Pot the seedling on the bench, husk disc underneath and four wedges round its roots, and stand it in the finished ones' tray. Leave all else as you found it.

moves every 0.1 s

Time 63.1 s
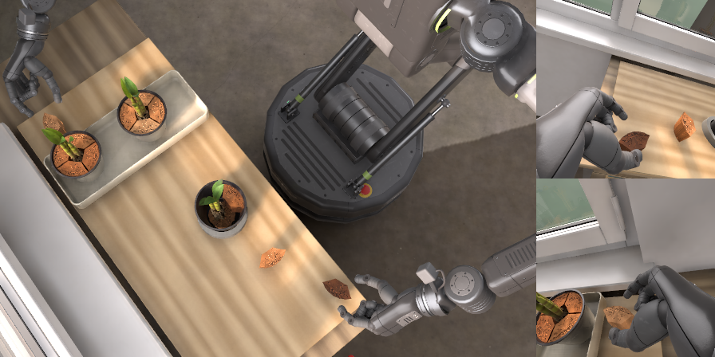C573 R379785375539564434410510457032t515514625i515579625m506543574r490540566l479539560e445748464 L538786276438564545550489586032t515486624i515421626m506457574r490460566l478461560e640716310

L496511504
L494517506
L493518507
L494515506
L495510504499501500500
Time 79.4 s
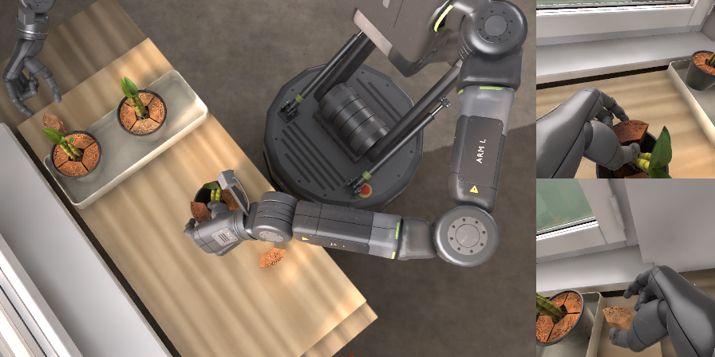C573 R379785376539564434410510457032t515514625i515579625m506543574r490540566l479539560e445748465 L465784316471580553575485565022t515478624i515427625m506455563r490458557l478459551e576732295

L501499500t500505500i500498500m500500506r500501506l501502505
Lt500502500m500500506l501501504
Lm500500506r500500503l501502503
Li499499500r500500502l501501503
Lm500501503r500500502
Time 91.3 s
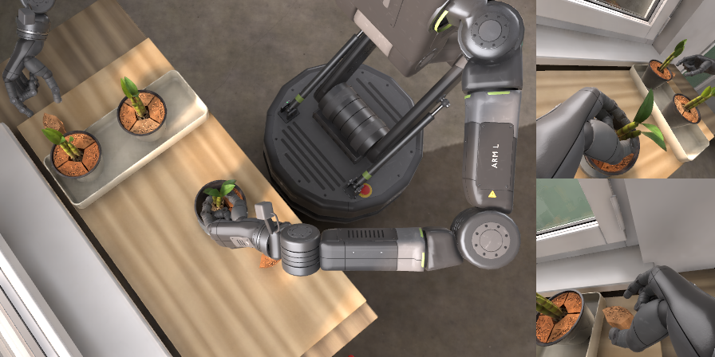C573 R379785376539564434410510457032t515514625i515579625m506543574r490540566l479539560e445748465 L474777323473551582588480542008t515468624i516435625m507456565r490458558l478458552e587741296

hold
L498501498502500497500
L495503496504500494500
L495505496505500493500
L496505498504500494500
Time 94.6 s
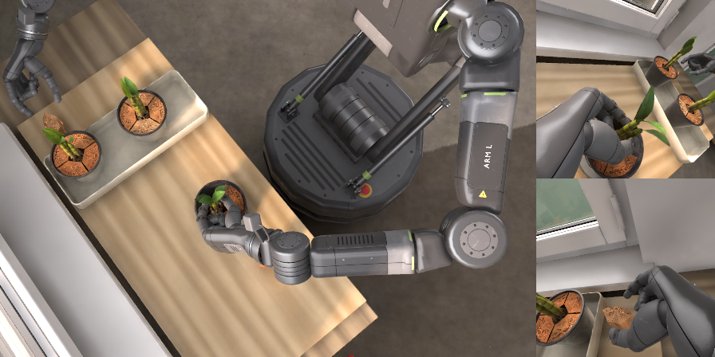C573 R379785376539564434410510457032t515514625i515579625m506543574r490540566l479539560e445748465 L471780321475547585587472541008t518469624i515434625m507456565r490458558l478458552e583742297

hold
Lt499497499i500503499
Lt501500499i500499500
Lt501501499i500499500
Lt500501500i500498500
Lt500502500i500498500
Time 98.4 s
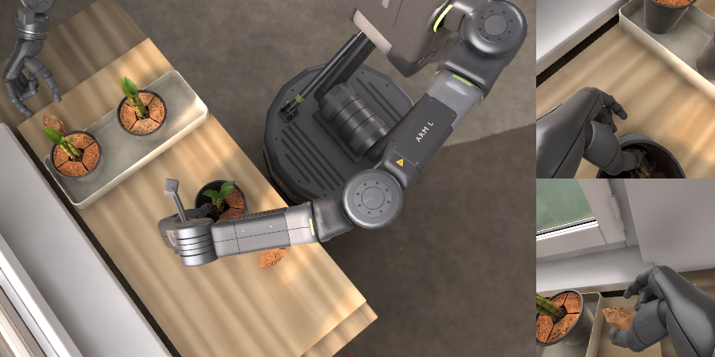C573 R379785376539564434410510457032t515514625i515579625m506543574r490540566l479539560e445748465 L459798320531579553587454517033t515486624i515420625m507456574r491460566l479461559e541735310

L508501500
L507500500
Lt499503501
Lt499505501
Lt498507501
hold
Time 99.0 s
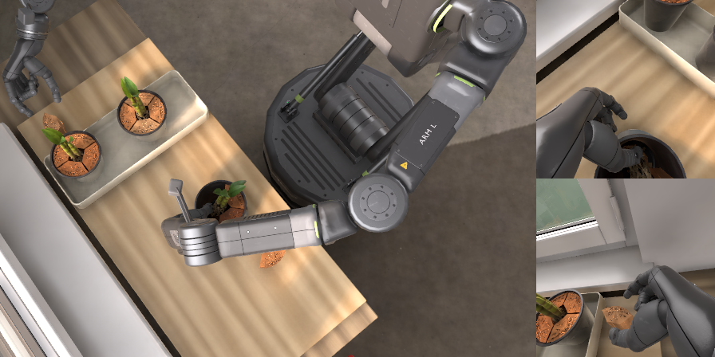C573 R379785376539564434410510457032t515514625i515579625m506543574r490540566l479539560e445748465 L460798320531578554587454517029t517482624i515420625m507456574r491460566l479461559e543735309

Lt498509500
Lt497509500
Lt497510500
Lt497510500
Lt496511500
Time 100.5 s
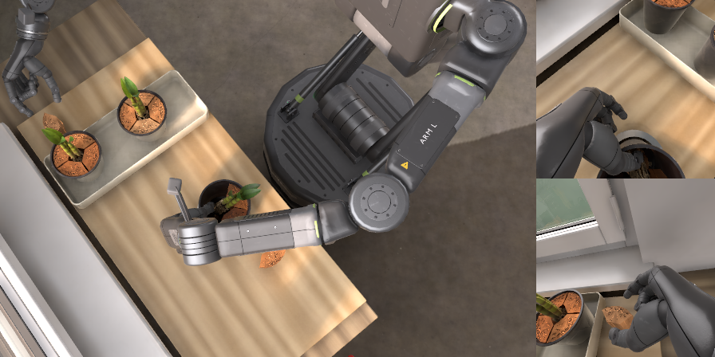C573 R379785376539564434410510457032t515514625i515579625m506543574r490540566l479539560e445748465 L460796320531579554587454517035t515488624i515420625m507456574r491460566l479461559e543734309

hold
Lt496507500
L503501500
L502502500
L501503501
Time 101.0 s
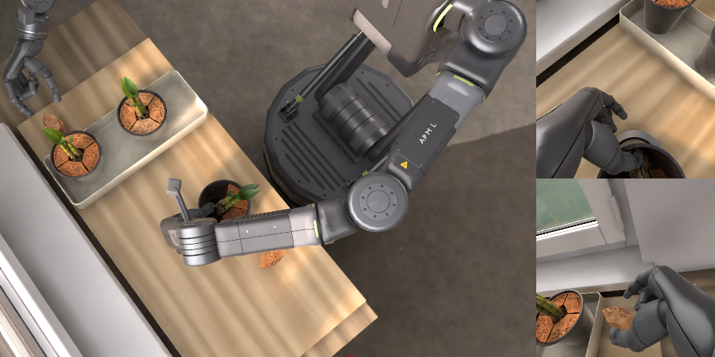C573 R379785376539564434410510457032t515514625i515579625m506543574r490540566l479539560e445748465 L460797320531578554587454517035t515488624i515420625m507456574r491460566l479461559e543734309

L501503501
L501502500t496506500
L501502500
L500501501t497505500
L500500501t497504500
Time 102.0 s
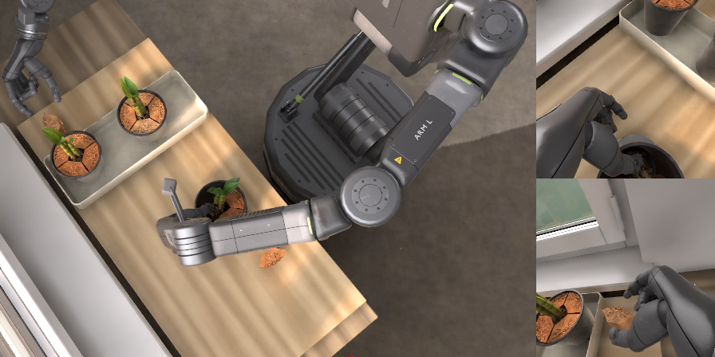C573 R379785376539564434411510457032t515514625i515579625m506543574r490540566l479539560e445748465 L458797320531578554587454517037t513490624i515420625m507456574r491460566l479461559e540734311

L501498500t502496500
hold
hold
hold
hold
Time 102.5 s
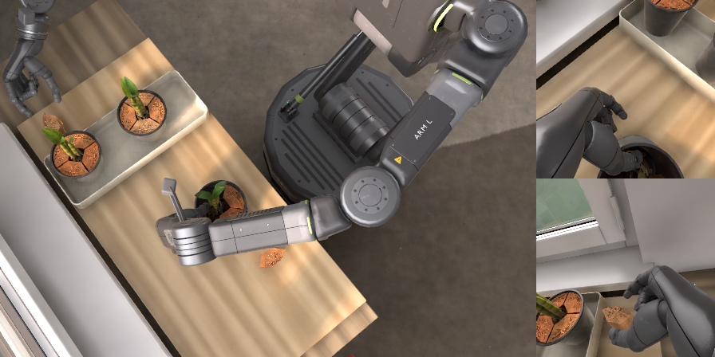C573 R379785376539564434410510457032t515514625i515579625m506543574r490540566l479539560e445748465 L458797320531578554587454517034t515487624i515420625m507456574r491460566l479461559e540734311

L502498500
hold
hold
hold
L499499500499504505500t501506500i500494500
L497498501498508509500t501511500i500488500
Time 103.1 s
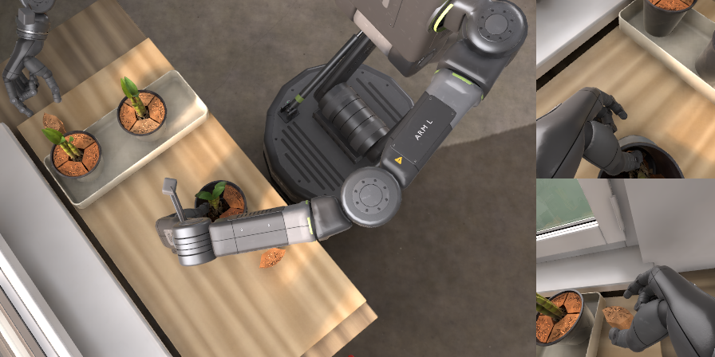C573 R379785376539564434410510457032t515514625i515579625m506543574r490540566l479539560e445748465 L457797320530579553588456516036t515488624i515419625m507456574r491460566l479461559e540734311

L496497502497510511500t500516500i500484500
L497497502497510511500t500518500i500485500
L498497503497510511500t499516498i500488499
L499497504498510511500t499513497
L500498504498510511500t499511496
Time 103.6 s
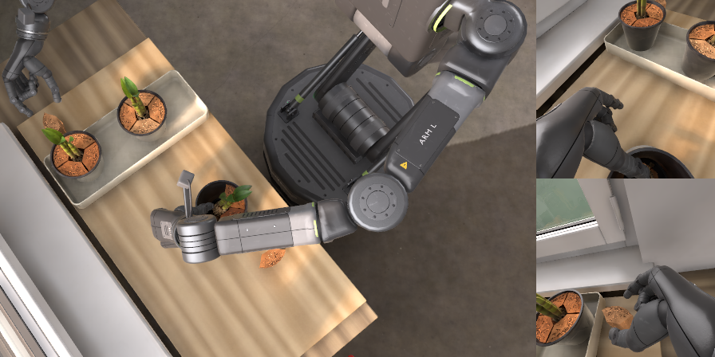C573 R379786376539564434410510457032t515514625i515579625m506543574r490540566l479539560e445748465 L454796321523587544597474500066t516507624i515397624m507456574r491460566l479461559e543736309

L500498503498510511500t501511496
L501498503497511511500t498508497
L501498504497510511500t498507497
L502498504498510511500t498505498
L502497504498510512500t497504498
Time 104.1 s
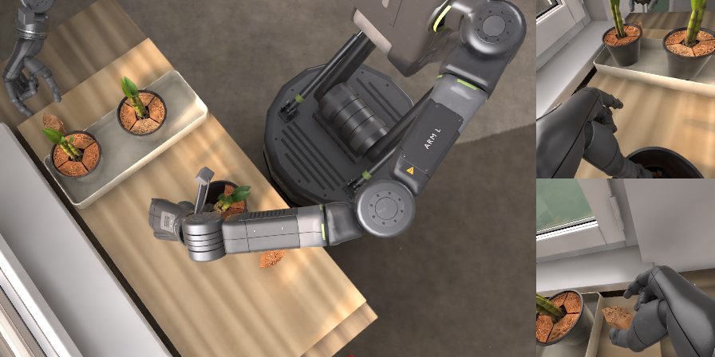C573 R379785376539564434410510457032t515514625i515579625m506543574r490540566l479539560e445748465 L452794323513592536598493483072t519513622i515396624m507456574r491460566l479461559e547739308

L502497504498510512500t496502499
L502497505498510511500t494501499
L502496505497510511500t497500499
L502495505497510511500t498499500
L503495505498511512500t503499501e507505498
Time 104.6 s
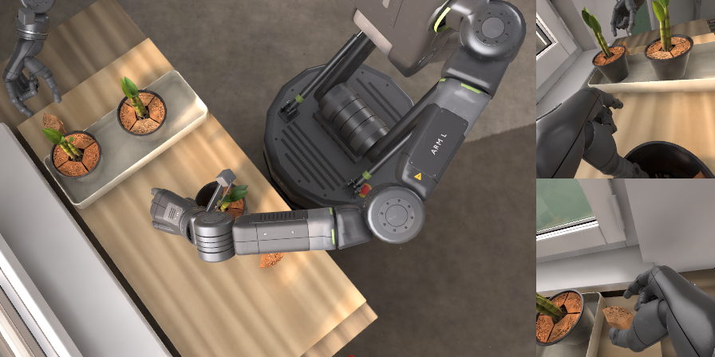C573 R379785376539564434411510457032t515514625i515579625m506543574r490540566l479539560e445748465 L452793325500595530593511466072t514513621i515396624m507456574r491460566l479461559e551742307

L505497505498510511500t503498502
L505502503499506506500t496497502
L504506501500502502500t499498501
L503508501t501499501
L502508500t502500500
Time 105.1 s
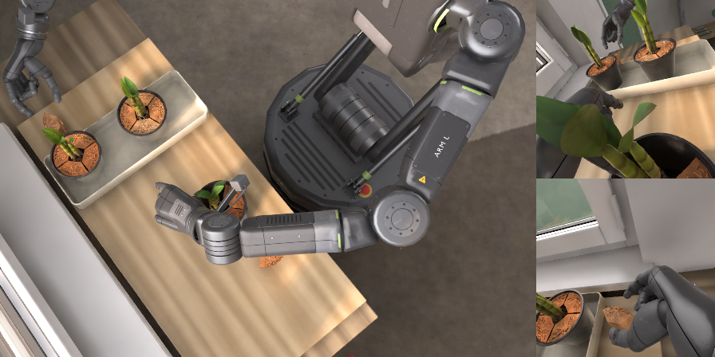C573 R379785376539564434410510457032t515514625i515579625m506543574r490540566l479539560e445748465 L453794327493595529588519457068t514510624i515396624m507456574r491460566l479461559e553745307

L502506500
L502504500t501501500
L503501501
L504500501t502502500
L505499500
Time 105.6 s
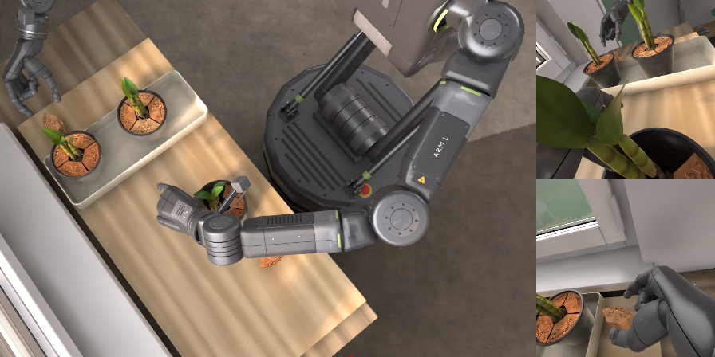C573 R379785376539564434410510457032t515514625i515579625m506543574r490540566l479539560e445748465 L454797327493595529588520457067t513508624i515396624m507456574r491460566l479461559e554746307

L505499500t504503499
Lt504505499
Lt505506499
Lt506507498
hold
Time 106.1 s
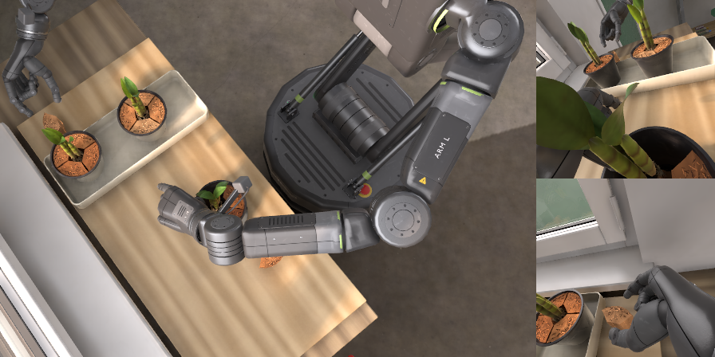C573 R379785376539564434410510457032t515514625i515579625m506543574r490540566l479539560e445748465 L454796327493595529588520456066t512508624i515396624m507456574r491460566l479461559e554746307

Lt507507498
Lt507508498
R506491500 L502498501t508508498
R513480501500502502500 L499497501t509508497
R522468502499504503500 L498493500t509508497
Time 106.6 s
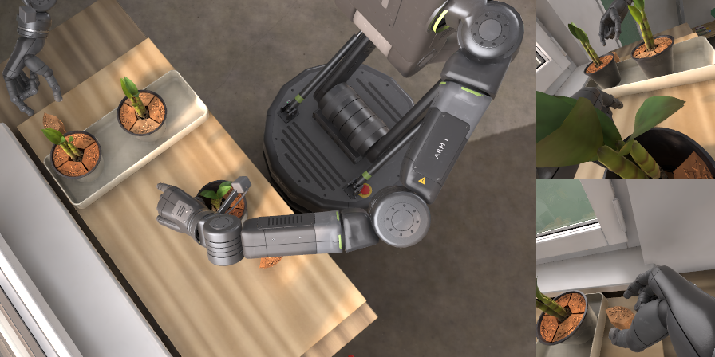C573 R381782376538564434410509458032t515514625i515579625m506543574r490540566l479539560e445747469 L454796326493595529588520456069t514510624i515396624m507456574r491460566l479461559e554746307

R529460503499506504500 L499488501
R534455500498506504500 L500484499501499498500t507505498
R536455496498506505500 L499483495503498495500t506503499
R537457491499506505500 L498482493504497493500
R537459486499506504500 L498480492505498494500t501499501
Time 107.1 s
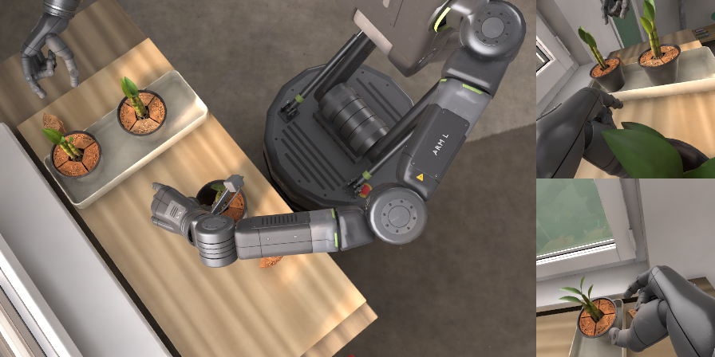C573 R397761375525566429405500468032t515514625i515579625m506543574r490540566l479539560e446739486 L453789325498595532590516459075t522516621i515396624m507456574r491460566l479461559e551742307

R530469486499504503500 L500480492506500496500t496496502
R516483492 L501479493505502499500t494495502
L501484496504502500500t495496501
hold
hold
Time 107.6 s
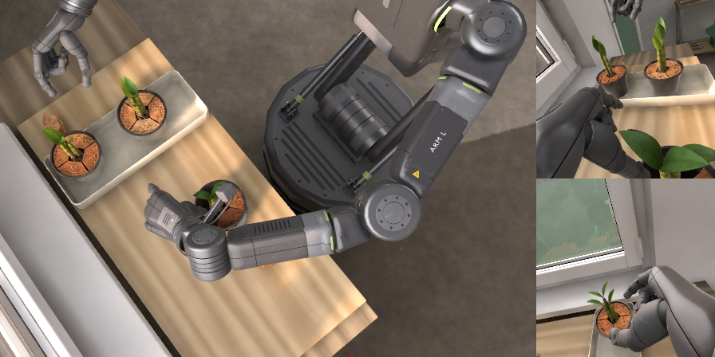C573 R404753371520566427404498471032t515514625i515579625m506543574r490540566l479539560e445738486 L452781323502592539590516459069t516511623i515396624m507456574r491460566l479461559e547739308

hold
hold
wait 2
R502499499
R503499499
hold
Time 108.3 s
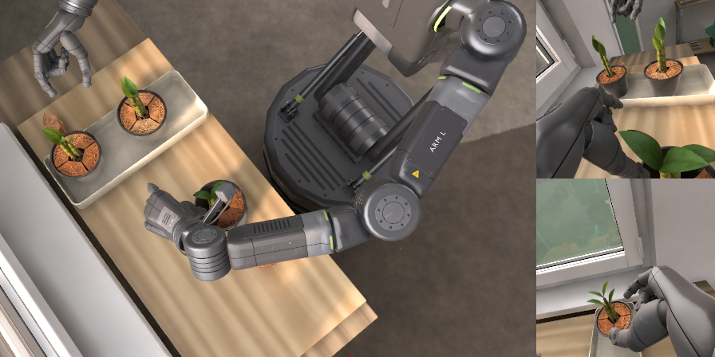C573 R404754371520566427404498471032t515514625i515579625m506543574r490540566l479539560e445738486 L452781323502592539590516459069t515511623i515396624m507456574r491460566l479461559e547739308

hold
hold
R516490486500502502500e497499490 L505498492497501495500t500491501i500505501
R530482472500503503500 L509498484494501489500i500511501
R536483460500503504500 L513498479492501486500t499492501i500506501
R533492456500503504500 L517499478491499486500t499495500i500504500
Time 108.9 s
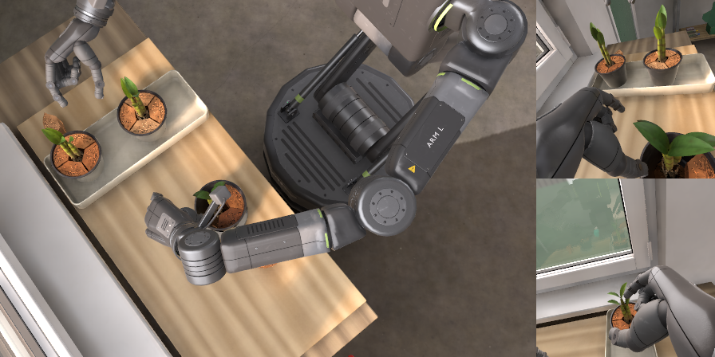C573 R413749361516566427404495474032t515514625i515579625m506543574r490540566l479539560e444739478 L456781317514593533590502457056t515502624i515405626m507456574r491460566l479461559e544734308

R530500453 L523498484491494489500t500498500i500501500e515485487
R528505453501500502500 L530499490491489494500t500495501i500506501m500500498r499500498l500499499
R530510455e502508455 L534499496492485499500t500498500i500503500m499500500r499500500l500500501
R532513458501498501500 L533498501493484502500t500496500i500502500l500499500
R533519464502497500500 L532499503493483503500t500501499i500498499m500500501r500500501l500500501
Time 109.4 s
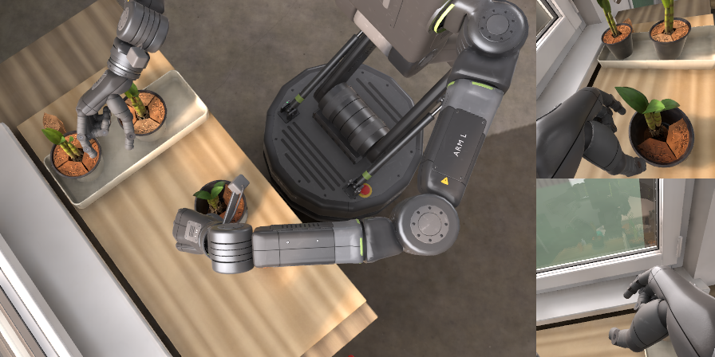C573 R428753337514568428404492474032t515514625i515579625m506543574r490540566l479539560e444745455 L470781312517596522597488477049t515497625i515410626m506456574r490460566l479461559e562729298

R534526470502495499500 L531499505494484504500t500499500i500501500
R535532480502494498500 L531499505494484504500t500502500i500500499
R534535489503493497500e509515491 L530499505494484503500t500501500
R532536494503493496500e508513496 L530500507493484503500i500499500
R529534496502493496500 L528502509493487503500
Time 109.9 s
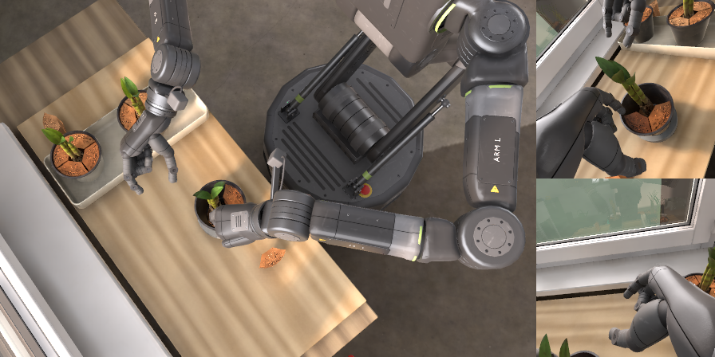C573 R446769327524570433407497463032t515514625i515579625m506543574r490540566l479539560e449753446 L485781313505599513600494507050t515498624i515409625m506456574r490460566l479461560e584726293

R522529495501495497500 L519505515492495503500
R515523493501497499500 L508507519492503502500e502501500
R508518492 L499508519493508501500e493501500
R505515492 L495506515495509501500
R502508496 L497503509497506500500
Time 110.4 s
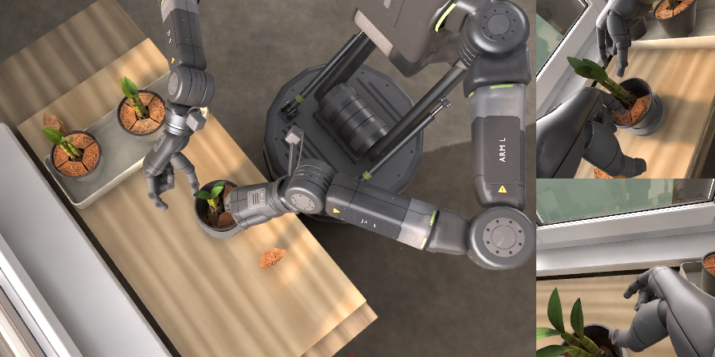C573 R454782323529571436409500459032t515514625i515579625m506543574r490540566l479539560e453759443 L489785320501600501600499504050t515498624i515409626m506456574r490460566l479461560e586726293

R501502500
hold
hold
L500499501
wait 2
R499498502 L499499502
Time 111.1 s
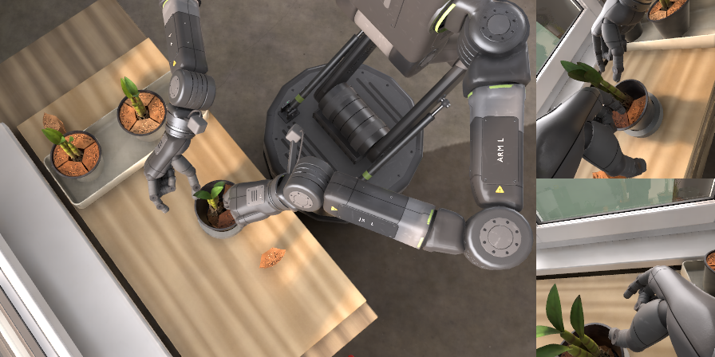C573 R454783323529571436409500459032t515514625i515579625m506543574r490540566l479539560e454759442 L489786321501600500600499502050t515498624i515409626m506456574r490460566l479461560e586726293

hold
L499499502
hold
hold
hold
R500501501 L497502502500499497500
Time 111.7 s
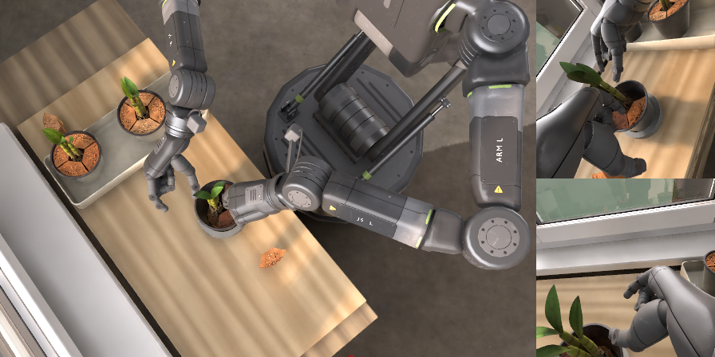C573 R454783323529571436409500459032t515514625i515579625m506543574r490540566l479539560e453759443 L489786321501600500600499502050t515498624i515409626m506456574r490460566l479461560e585727293

R500503502 L494506503500498494500
R500504502 L494508504500498494500
R500504502 L497508503500498496500
R501504501 L500509502500499497500
R502504501 L501509501500499498500
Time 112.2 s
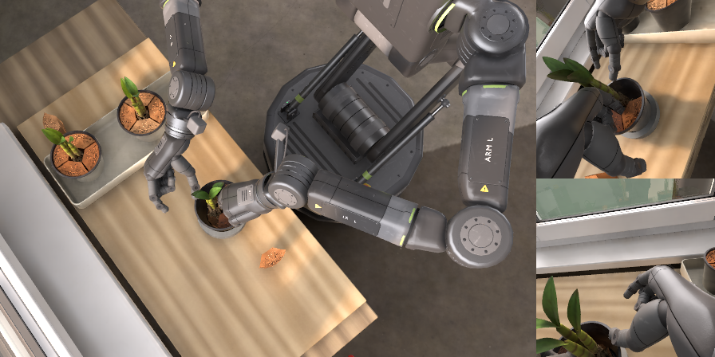C573 R453785323529571436409500459032t515514625i515579625m506543574r490540566l479539560e454760443 L487790322510600501599490505051t515498624i515408626m506456574r490460566l479461560e579728294

L500508501500500498500
L500508501
R500499501 L501505501
L502501501
L503499500i500501500
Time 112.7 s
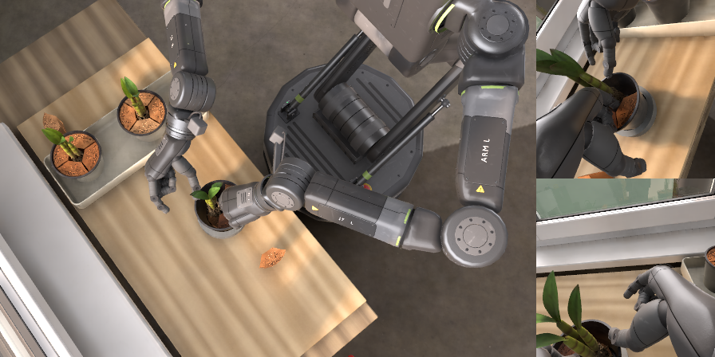C573 R454786323529571436409500459032t515514625i515579625m506543574r490540566l479539560e454761443 L487793322512599501599488505051t515498624i515408625m506456574r490460566l479461560e578729294

L504499500
hold
Li500503500
Li500504500
Li500505500
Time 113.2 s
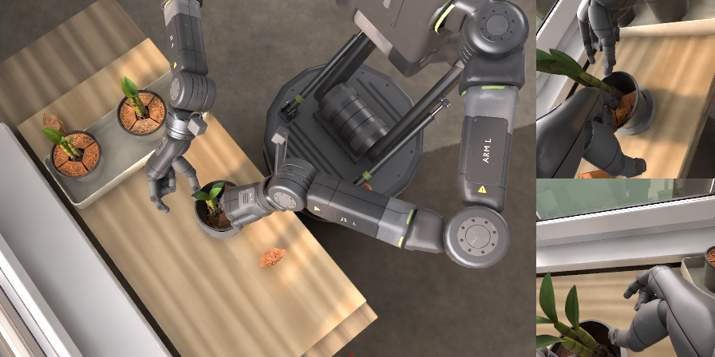C573 R454786323529571436409500459032t515514625i515579625m506543574r490540566l479539560e454761443 L488793322511599501599489505052t515498624i515406625m506456574r490460566l479461560e579729294

hold
Li500506501
hold
Li499506501
L502497501
Rt499499499 L502496501i500507501
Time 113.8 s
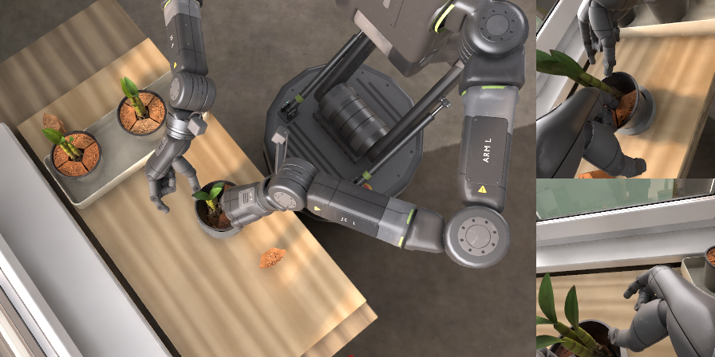C573 R454786323529571436409500459032t516514625i515579625m506543574r490540566l479539560e454761443 L488793322511599501599489505051t515498624i515407625m506456574r490460566l479461560e579729294

L503495500500499501500i500507501
Rt498500499 L503494500499499502500i500507501
L503494501499500502500
Rt498501500 L503495500500500502500i500507500
L503496500i500507500
